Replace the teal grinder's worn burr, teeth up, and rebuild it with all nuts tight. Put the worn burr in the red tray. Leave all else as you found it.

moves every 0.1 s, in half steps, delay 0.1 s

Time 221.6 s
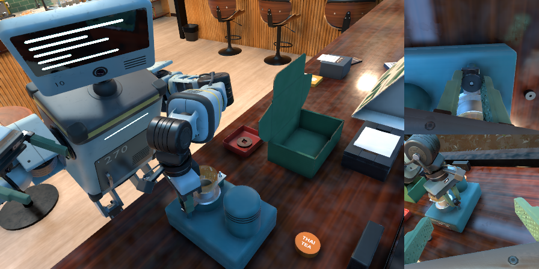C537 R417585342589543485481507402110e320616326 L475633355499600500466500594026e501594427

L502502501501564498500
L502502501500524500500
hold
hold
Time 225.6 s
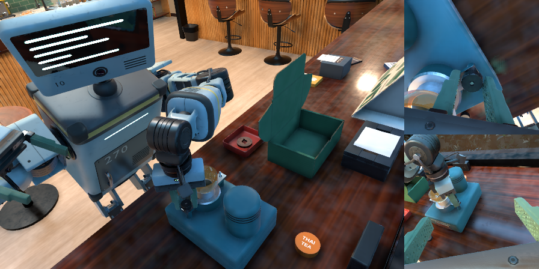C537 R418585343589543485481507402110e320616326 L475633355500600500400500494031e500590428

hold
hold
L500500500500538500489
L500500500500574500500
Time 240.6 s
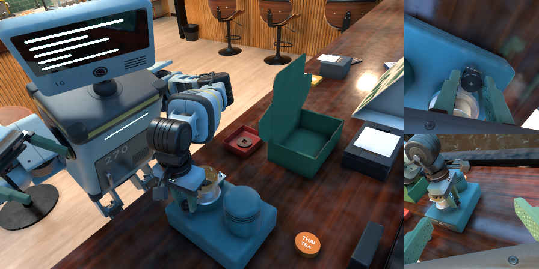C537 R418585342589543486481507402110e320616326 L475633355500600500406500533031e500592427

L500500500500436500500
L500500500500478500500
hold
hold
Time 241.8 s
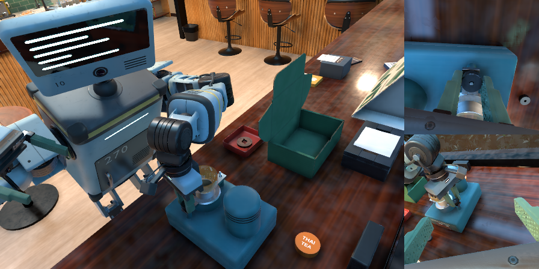C537 R418585342589543486481507402110e320616326 L475633355500600500457500590026e501594427

L500500500500564500500
L500500500500524500500
hold
hold
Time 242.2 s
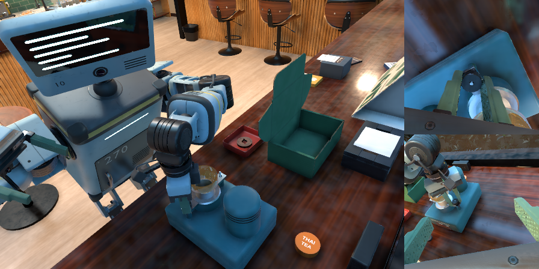C537 R418585342589543485481507402110e320616326 L475633355500600500495500600026e501595426

hold
hold
L500500500500464500510
L500500500500426500505
L500500500500404500500
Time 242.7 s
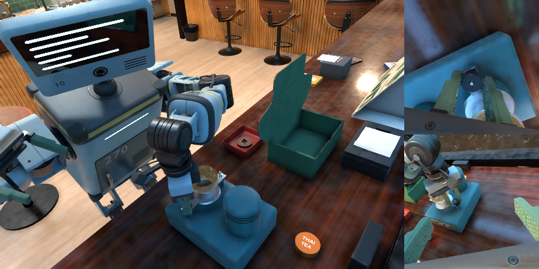C537 R418585342589543485481507402110e320616326 L475633355500600500468500595031e501595427

L500500500500394500500
L500500500500390500500
L502500501500390500500
L502500501500390500500
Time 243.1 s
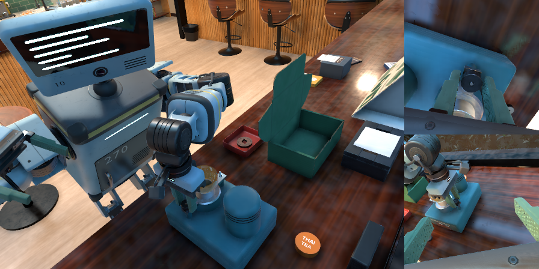C537 R418585342589543486481507402110e320616326 L475633355500600500409500542031e501593427

L500500500500398500500
L498500499500436500500
hold
L500500500
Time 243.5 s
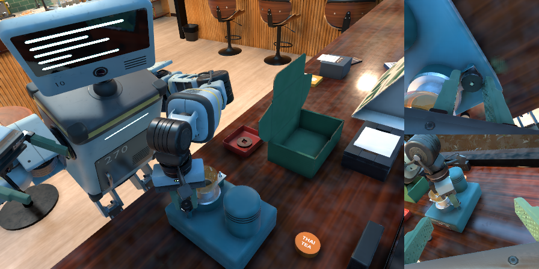C537 R418585342589543486481507402110e320616326 L475633355500600500400500494031e500592427

L500500500500500500500
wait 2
L500500500500536500489
L500500500500574500500
L500500500500594500500
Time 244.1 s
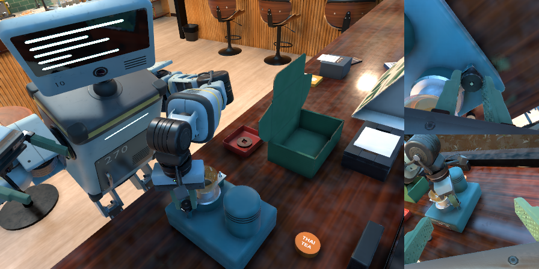C537 R418585342589543486481507402110e320616326 L475633355500600500402500521026e501593427

L500500500500604500500
L500500500500610500500
L500500500500612500494
L500500500500610500500
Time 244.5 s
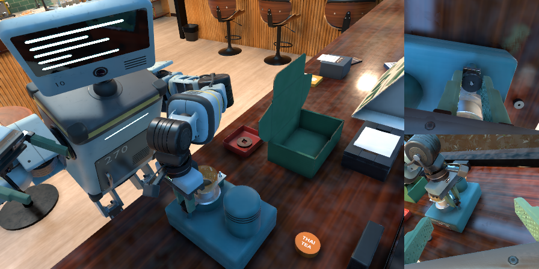C537 R418585342589543486481507402110e320616326 L475633355500600500448500585025e501595426

L500500500500602500500
L500500500500564500500
L500500500500524500500
hold
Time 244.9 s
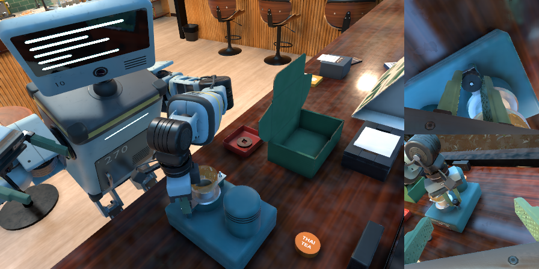C537 R418585342589543485481507402110e320616326 L475633355500600500494500600025e501596426

hold
L500500500500464500510e501490504
L500500500500426500506
L500500500500404500500
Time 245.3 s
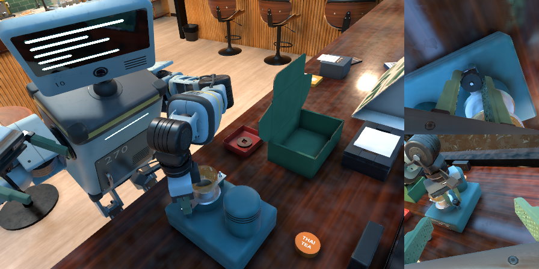C537 R418585342589543486481507402110e320616326 L475633355500600500468500595031e501594427

L500500500500394500500
L502500501500390500500
L502500501500390500500
L500500500500390500500
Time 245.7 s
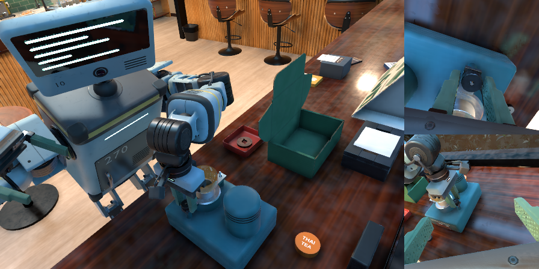C537 R418585342589543485481507402110e320616326 L476633356500600500409500542031e501593427

L500500500500398500500
L500500500498436499500
hold
L500500500500496500500
